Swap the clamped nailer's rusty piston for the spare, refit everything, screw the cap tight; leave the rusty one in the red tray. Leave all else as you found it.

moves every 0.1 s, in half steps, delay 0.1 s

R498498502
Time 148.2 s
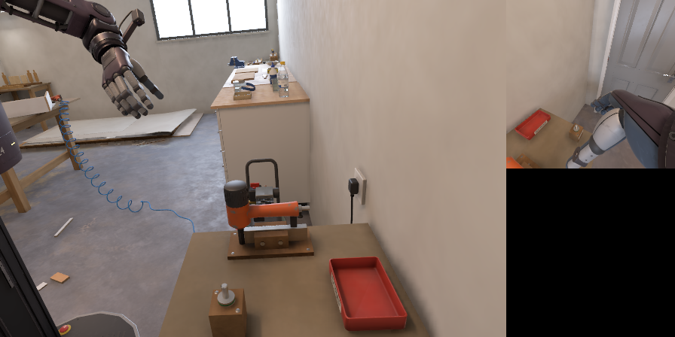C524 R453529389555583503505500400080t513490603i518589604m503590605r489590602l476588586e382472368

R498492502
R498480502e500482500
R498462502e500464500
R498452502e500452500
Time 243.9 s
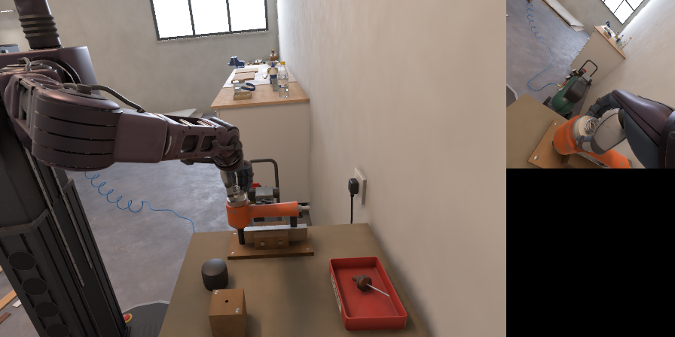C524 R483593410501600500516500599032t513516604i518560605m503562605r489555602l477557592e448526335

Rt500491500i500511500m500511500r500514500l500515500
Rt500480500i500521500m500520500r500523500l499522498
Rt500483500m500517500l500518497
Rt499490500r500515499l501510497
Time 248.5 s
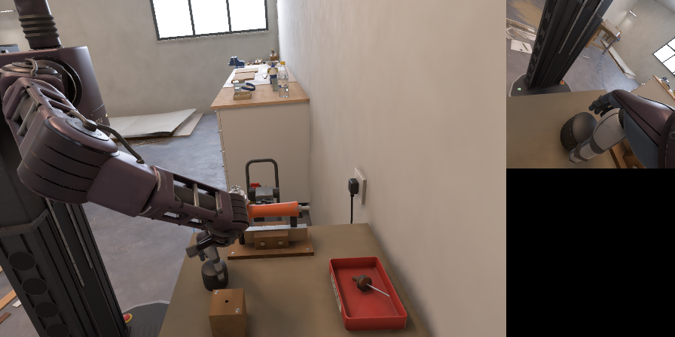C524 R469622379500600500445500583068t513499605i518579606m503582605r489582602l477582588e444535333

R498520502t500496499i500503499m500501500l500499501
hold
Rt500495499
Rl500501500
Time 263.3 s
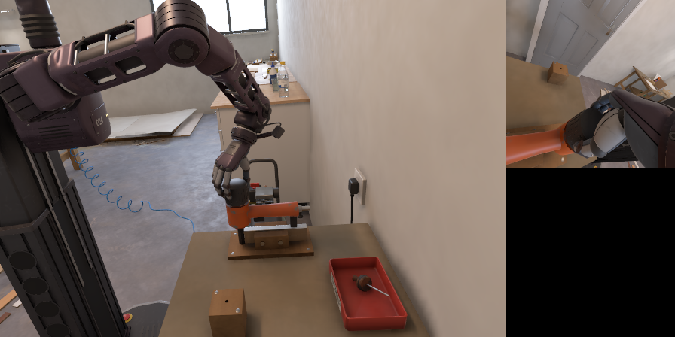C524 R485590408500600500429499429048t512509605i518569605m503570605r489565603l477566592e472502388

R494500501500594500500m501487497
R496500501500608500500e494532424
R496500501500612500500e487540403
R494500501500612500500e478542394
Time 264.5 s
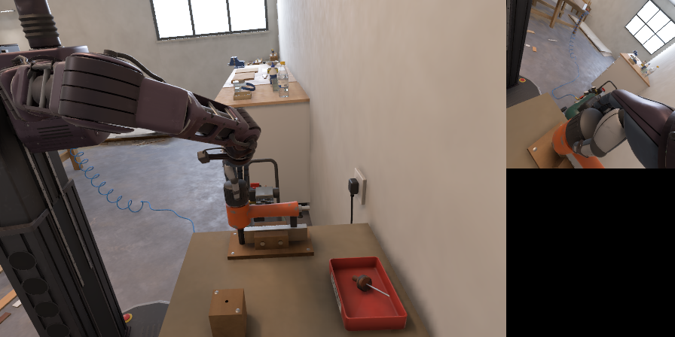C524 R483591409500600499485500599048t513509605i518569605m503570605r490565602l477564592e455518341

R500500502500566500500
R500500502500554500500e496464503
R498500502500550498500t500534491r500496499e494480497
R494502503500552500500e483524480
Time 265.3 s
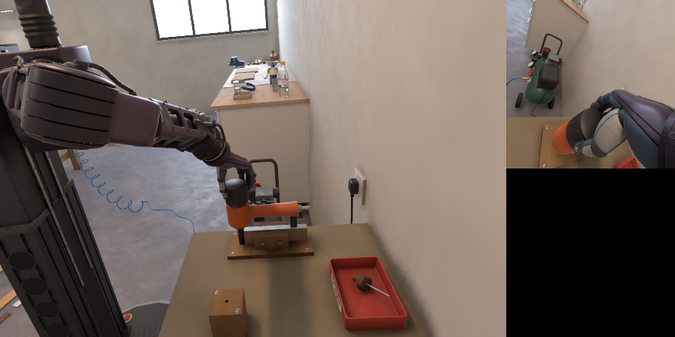C524 R484591410499600500571501571048t511509605i518569605m503571605r489565602l477564592e448519335

R502500502500610498500
R502500502500614498500e564512570
R501502504500606500500
R500500502498590500500
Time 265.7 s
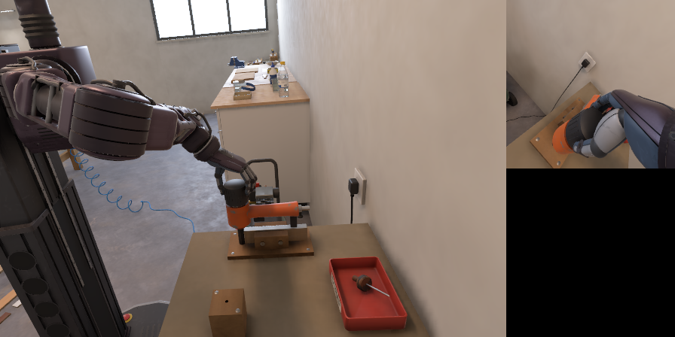C524 R484591410499600501600501504048t512509604i518569605m504570605r489565602l477564592e455527342

R500500500498580500500e567374640
R500500498496586501500e549388643
R500500498498600500500e531426629
R499500496498608500500e517452613
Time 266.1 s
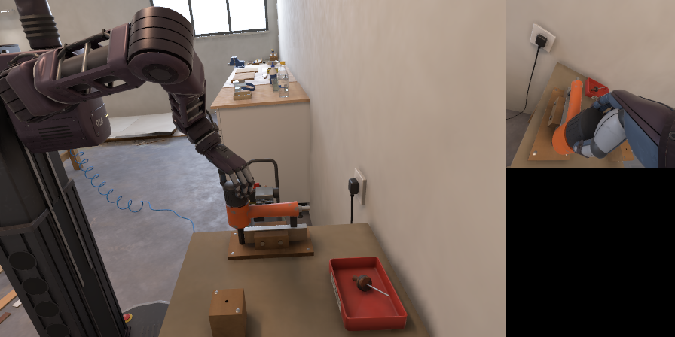C524 R485591410500600500584500446048t512509604i518569605m504570605r489565602l477564592e468506367

R499500496498612500500e507458602
R498498498500586500500e500468579
R498498500500546500500
hold
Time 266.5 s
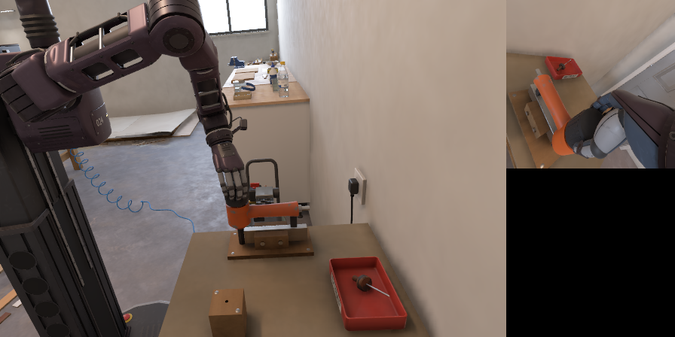C524 R485591409500600500534500406048t512508604i518568605m504570605r489564602l477564592e470498387

hold
Rt503533492i499482497m500488498
R496498501500498500500t501516498i500491499m500494499r500498500
Rt500499500i500501500m501500500r500501500
R498500500500498500500t499498500i500502500m500502500r500503500l500503500
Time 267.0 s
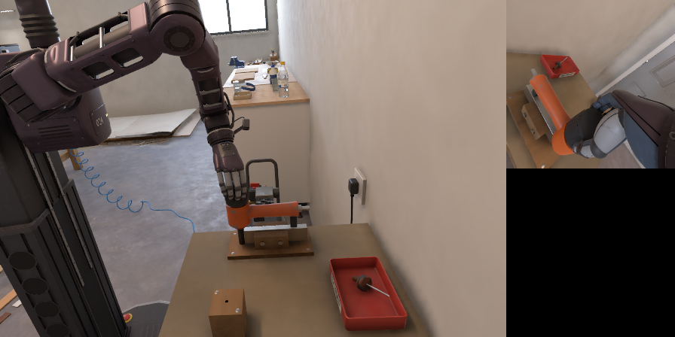C524 R485591409500600500532500405048t513508604i518568605m503570605r489564602l477564592e470497388

R498500502500490500500t499496500i500504500m500505500r500505500l500505500
R497500504500454500500t499492499i500509500m500510500r500512500l500513499
R497498504500414500500t500494500i500507500m500507500l500510499
R494498503500390500500t500498500i499504500m500502500l501506499e490486453
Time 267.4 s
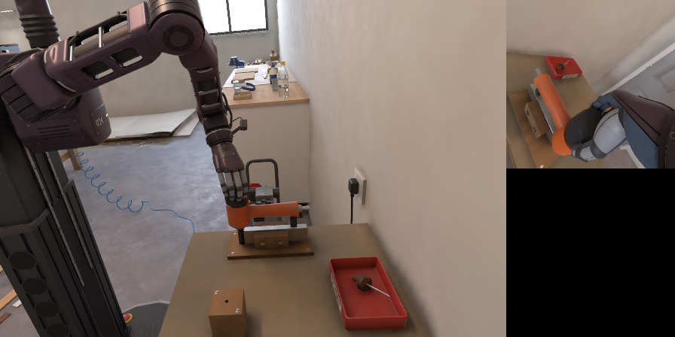C524 R485591409500600500543500410058t512503604i518573605m504575605r489570602l477571592e470497388

R494498503500386500500l501502500e487506419
R495500505500384500500t500503500e482526381
R494500503502384500500l500501500e467538361
R494498503502384500500e451542357
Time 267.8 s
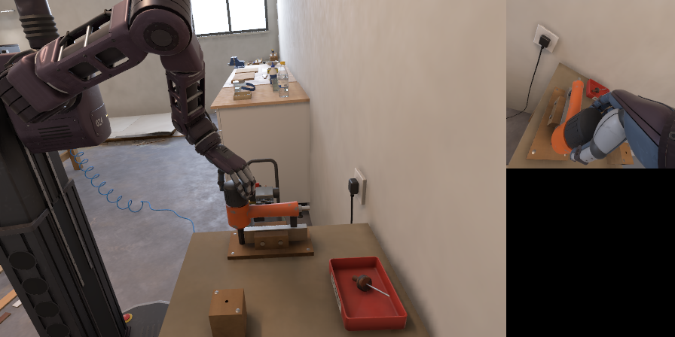C524 R485591410499600500594501466064t512501604i517577605m504577605r489577602l477577591e467497373

R494498501502384498500e440536369
R496498501500386498500e437534387
R498500498500392500500
R500500500502414500500
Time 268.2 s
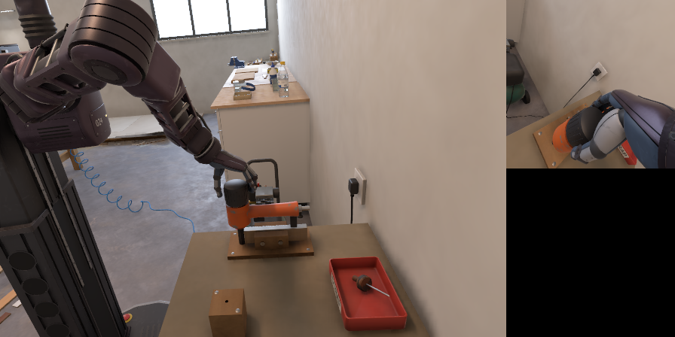C524 R484591410499600499590501544062t512502604i517577605m504577605r489577602l477578591e457504348

R500496502502438500500
R500498502502454500500
R500498500500456500500
R500500500500458500500
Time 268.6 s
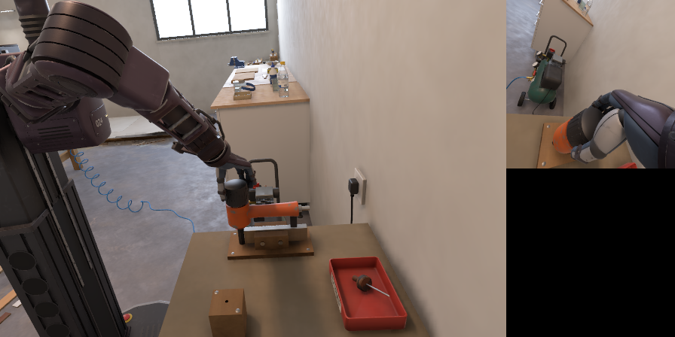C524 R483591410500600500558501582062t512502604i517577605m504577605r489577602l477578591e452505342

R500500500500458500500
R500500502500458498500e499518494
R498498502500458498500
R496498501500458500500e486560472
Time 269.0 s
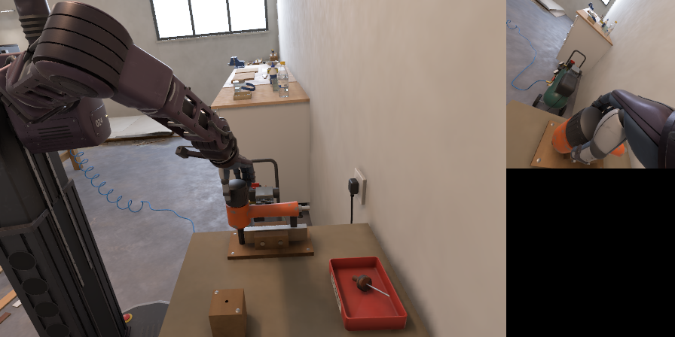C524 R484591409500600500533500595062t512502604i517577605m504577605r489577602l477578591e453506342

R496500501500458500500
R498500500500454500500
R498500500500432500500
R498500500500404500500
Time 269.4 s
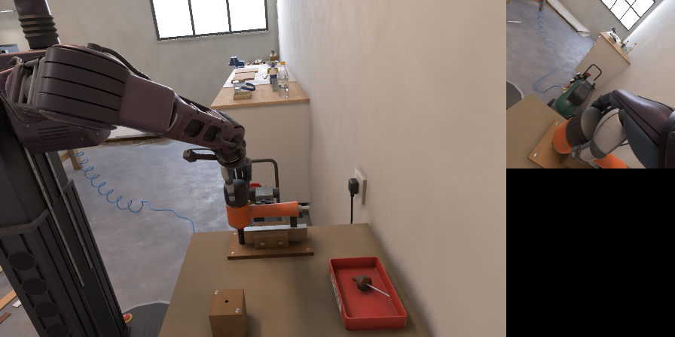C524 R484591409500600500504500600062t512502604i517577605m504577605r489577602l477578591e452516338

R500500500500388500500
R500498500500384500500e556512569
R500498500500384500500e555498579
R500498500500382500500
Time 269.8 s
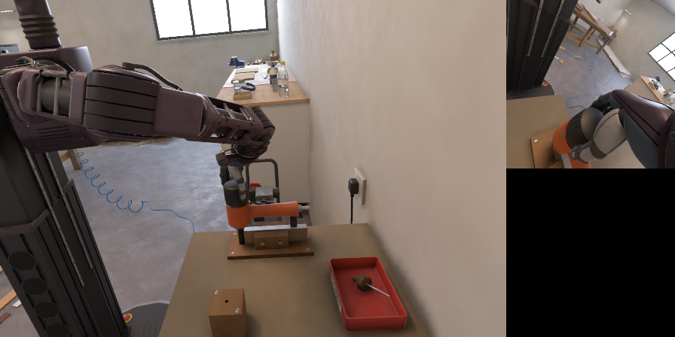C524 R484591409500600500438500578062t512502604i517577605m504577605r489577602l477578591e460522347

R500500500500382500500
R502500500498382498500e547416629
R504498499497384496500e535398639
R504496497497384496500e518422623
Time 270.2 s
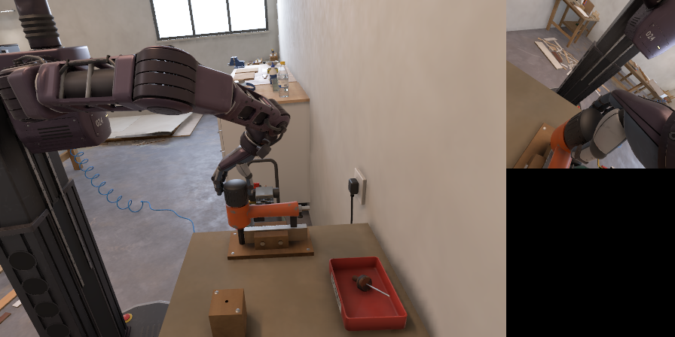C524 R484591409499600502400499509062t512502604i517577605m504577605r489577602l477578591e470515367

R502498498498384498500e506452592
R502498498498388500500e501468566
R502498500498424500500
hold
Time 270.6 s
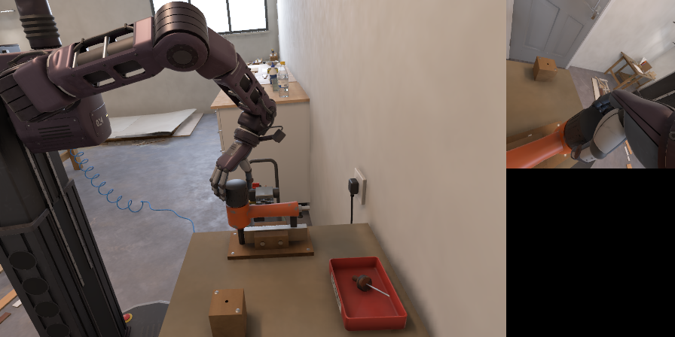C524 R485591408500600500424500435062t512502604i517577605m504577605r489577602l477578591e472503387

R498498502500492498500
hold
hold
Rt500506500i500496500m500495500r500494500l500495501
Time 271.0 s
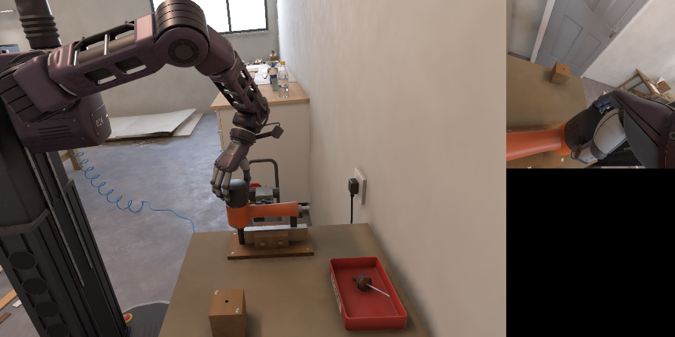C524 R485591408500600500435500424062t512502604i517577605m504577605r489577602l477578591e472502389

hold
R498500500t500506500i500496500m500495500l500495501
Rt500501500i500496500m500495500r500495500l500495500
Ri500496500m500495500r500495500l500495500
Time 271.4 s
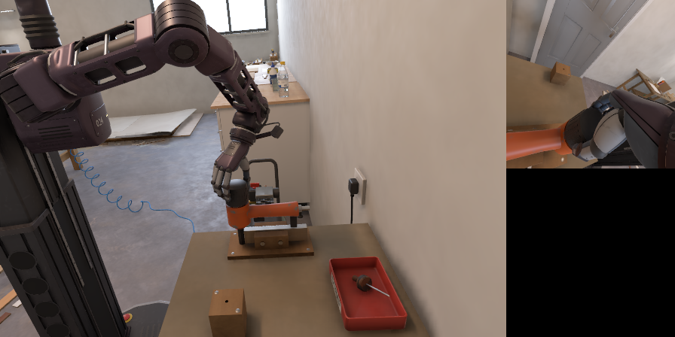C524 R485591408500600500434500425054t512506604i517573605m504572605r489571602l477572592e472502389

Ri500496500m499500500r500495500
Ri500496500m500501500r500495500l500496500
Rt500503501i501500500m500499500r500498500l500499500
Rt501514500i500495500m500496500
Rt502527497i500488499m500492499
Rt503536492i499482497m500490498
Rm501490498r500499500
R496498501500508500500i499481497m501488498r501495499l500499500
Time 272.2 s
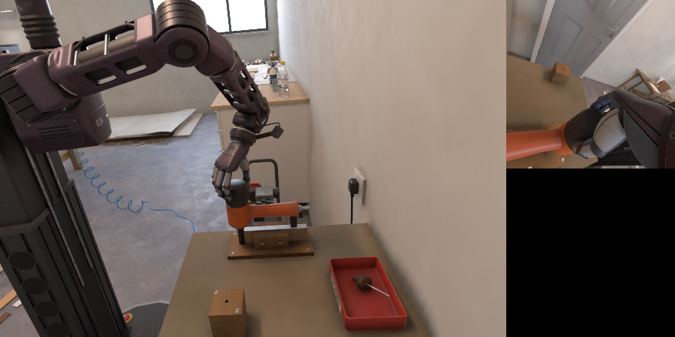C524 R485591408500600500434500425049t513508605i518570605m503571606r489566602l477567592e472502388

R496498503500522500500
R496500501500548500500e500506486
R496500501500578500500
R494500501500602500500e498526440
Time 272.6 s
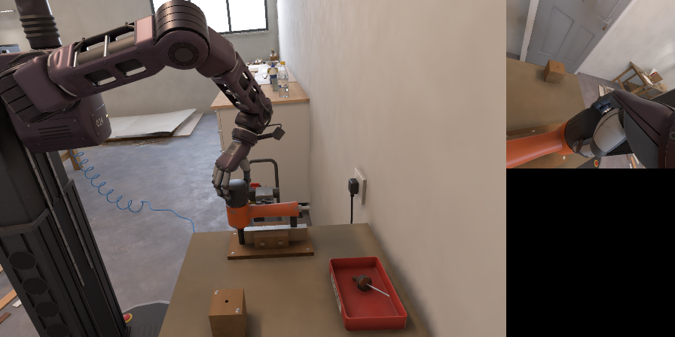C524 R485591408500600500423500436049t513508605i518569605m503571606r490565602l477566592e472503387

R494500501500612500500e492540410
R494500501500614500500e485544399
R494500503500612500500e474542395
R495500505500612500500e463542392
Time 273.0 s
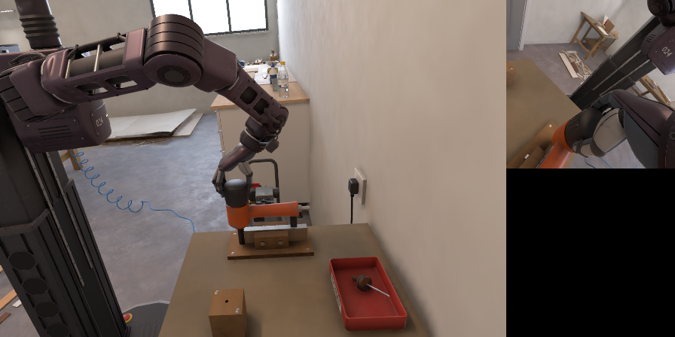C524 R484591408500600500400500504049t513509605i518569605m504571606r490565602l477566592e470510372

R495500505500614500500t501533492r500496500e453548389
R495500505500614500500e444540394
R497500504500612500500
R497500504500612500500
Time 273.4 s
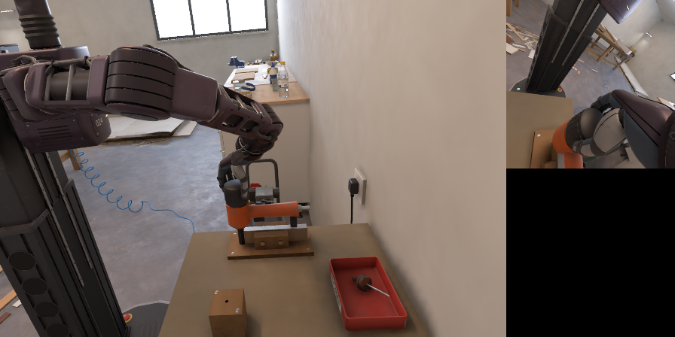C524 R484591409500600499432501573049t513509605i518569605m504570606r489565602l477566592e462518351

R499500504500612500500e447488438
R501500504500600500500
R501500504502580500500
R501500504502562500500
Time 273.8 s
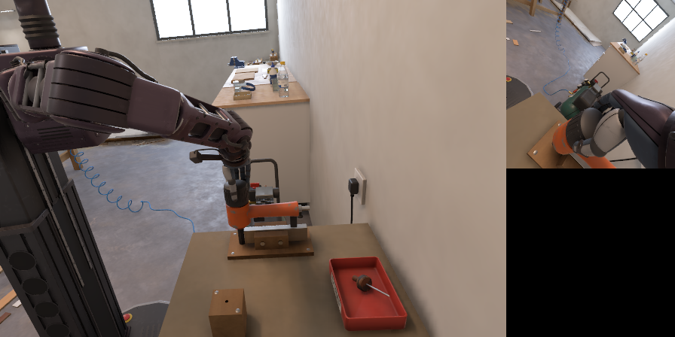C524 R483591409500600499500501600049t513509605i518570605m504571606r489565602l477566592e452516339

R500500502500552500500e496466501
R499500504500552502500t500533491r501495499e491502491
R497502504500560502500e478552473
R499502504500572500500e473582465
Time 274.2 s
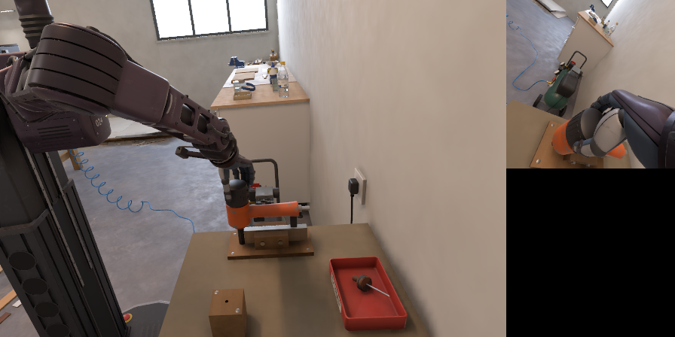C524 R483591410500600500539500592049t512508605i518569605m504571606r489565602l477566592e451511338

R502500502498584498500
R504500501498598498500t505534492r500495499
R504500501500610498500
R504500499500616500500e551524554
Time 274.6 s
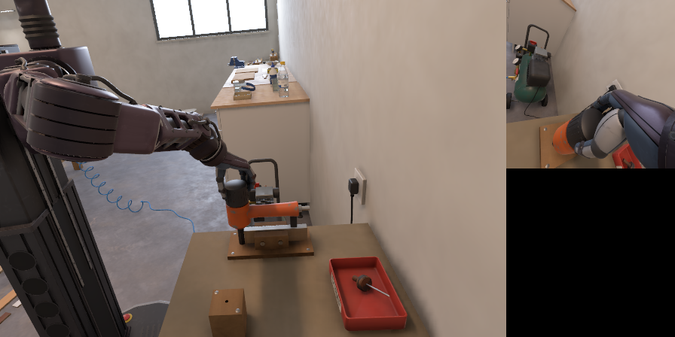C524 R484591410499600500581501559049t511508604i518569605m504571606r489565602l477566592e448524335

R501500504500612502500e578470587
R501500504500598500500
R500500500498584500500e574380629
R500500498498582500500e556382636
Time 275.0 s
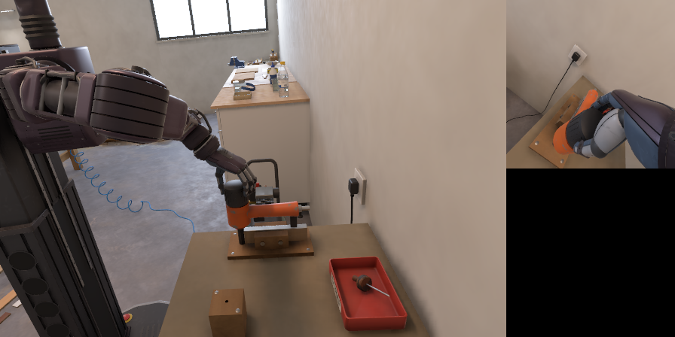C524 R485591410500600501599501488049t511509604i517569605m503571606r489565602l477566592e461521350

R502500498496594501500e538412636
R499500496498606500500e523446616
R499500496498614500500e512456609
R497500496500604500500e502460594
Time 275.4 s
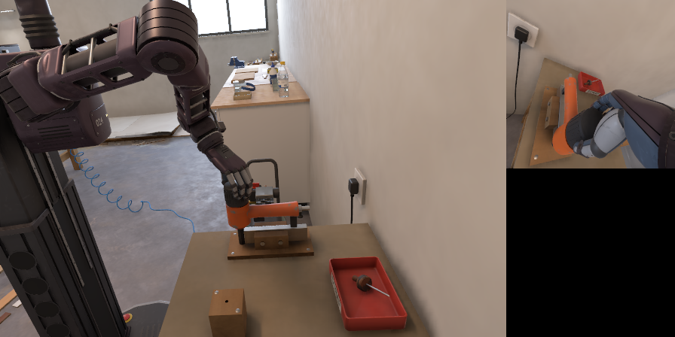C524 R485591410500600500573500432049t512508604i518569605m504571606r489565602l477566592e470503376

R498498500500568500500
Re499492522
hold
hold
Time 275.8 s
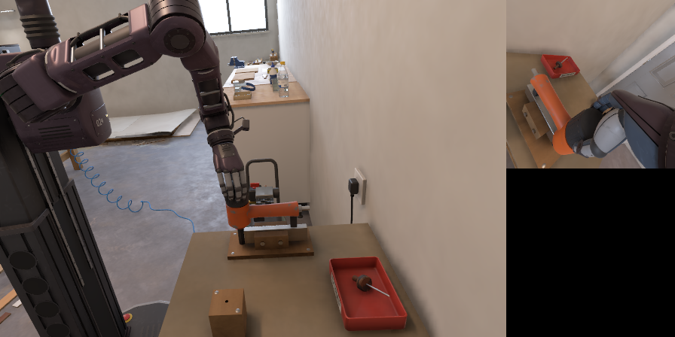C524 R485591409500600500532500405049t513508605i518569605m504570606r489564602l477566592e470498388

Rt502532492i499482497r501496500
R496498501t501516498i500491499m500495499r500498500
R494498501500498500500t500499500i500501500m500501500r500501500
Rt500498500i500502500m500502500r500503500l500503500
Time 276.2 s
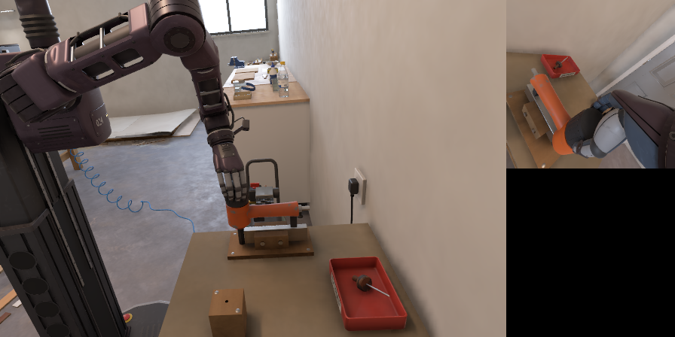C524 R485591409500600500532500405050t513508604i518569605m504571606r489564602l477566592e470498388

R496498501500490500500t499496500i500504500m500504500r500505500l500504500
R496498501500454500500t499491500i500509500m500509500r500511500l500512499
R496500503500412500500t499493500m500506500r500510500
R496500503500388500500t500497500i500503500m500502500e489490451
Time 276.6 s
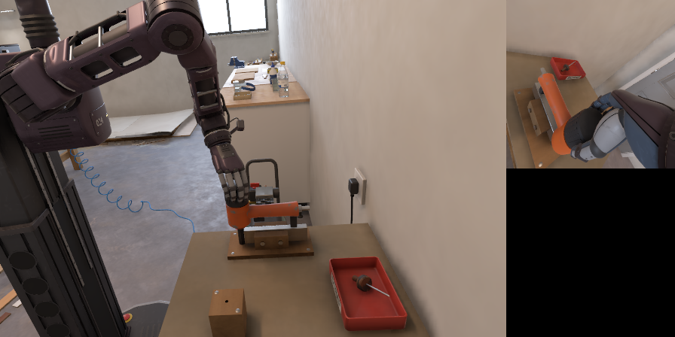C524 R485591409500600500551500414063t513501605i518577606m504577606r489572602l477575592e470497387

R496500503500382500500t500502500i500498500e488510411
R496498503500384500500t500503500e480528378
R496498503502382500500e465538359
R496498503502382498500e449540357
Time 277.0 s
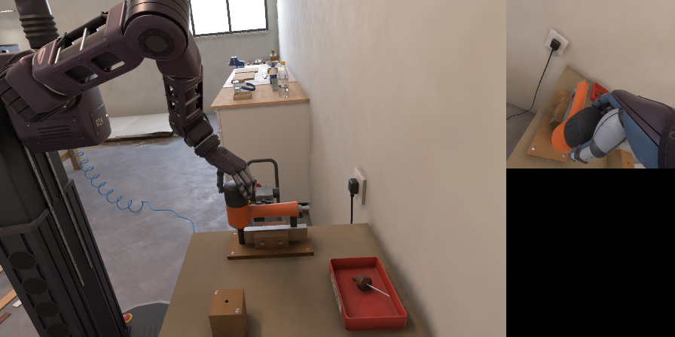C524 R485591410499600500597501478063t513501605i518577606m504577606r489577602l477577591e467498372

R496498503502384498500e438538369
R496500503500386498500e440532395
R498500500500390500500e447522422
R500498500502412500500
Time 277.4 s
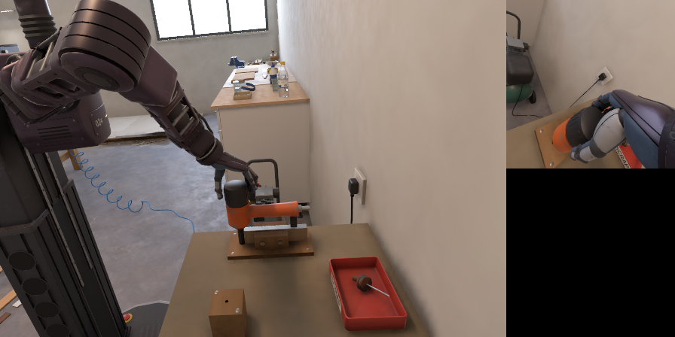C524 R484591410500600499584501555063t513501605i518576606m504577606r489577602l477577591e457504347

R502496502504440499500
R502498502502456500500
R500500502500460500500
R498500500500460500500
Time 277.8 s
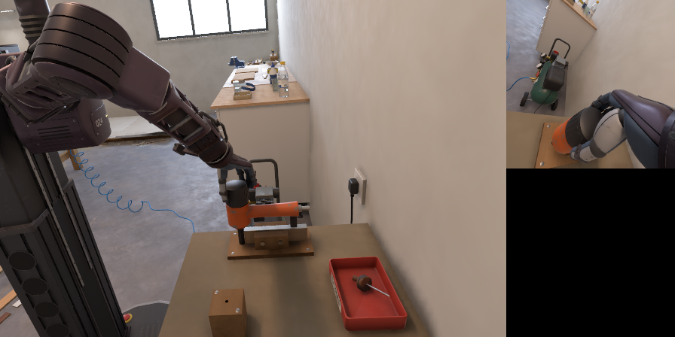C524 R484591409500600500554500584063t513501605i518576606m504577606r489577602l477577591e453506342

R500500500500458500500e499506496
R500500502500456498500
R499498504500454500500
R496498503500452500500e489564475
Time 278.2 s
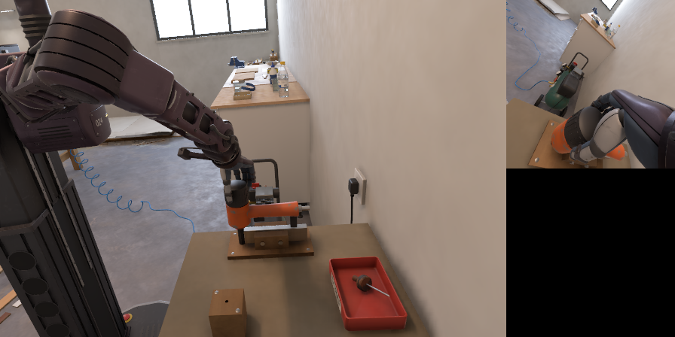C524 R484591409500600500528500596063t513501605i518576606m504577606r489577602l477577591e453507341

R496498501500450500500
R498500498500444500500e501552496
R498500500500422500500
R498500500500398500500
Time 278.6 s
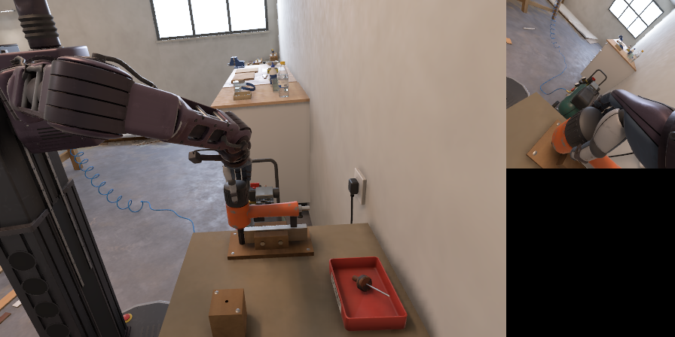C524 R484591409500600500491500600063t513501605i518576606m504577606r489577602l477577591e452518339

R498500502500384500500e551518562
R500500502500382500500e554504576
R500498502500382500500e558488587
R500498502500380500500
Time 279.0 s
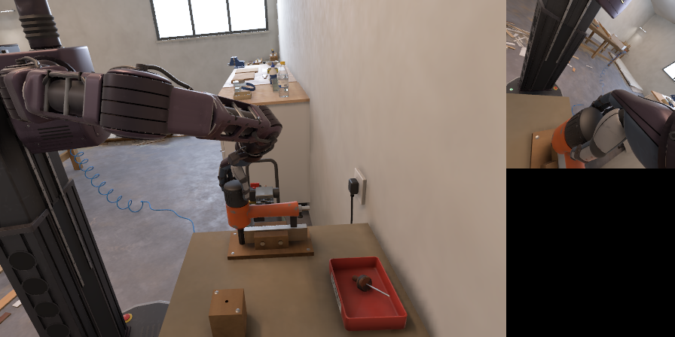C524 R484591409500600501424499565063t513501605i518576606m504577606r489577602l477577591e461523350

R498500500500380498500
R500500500498380498500e540406636
R502498498497382496500e526404636
R504496497498392498500e510434606
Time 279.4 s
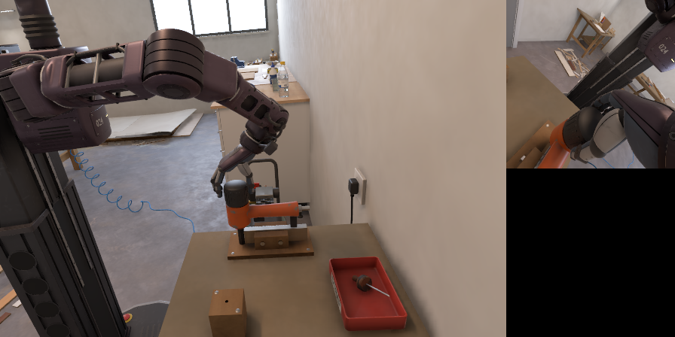C524 R484592409499600501401499488063t513501605i518576606m504577606r489577602l477577591e471513371

R499496496498432498500
R499498496
hold
hold
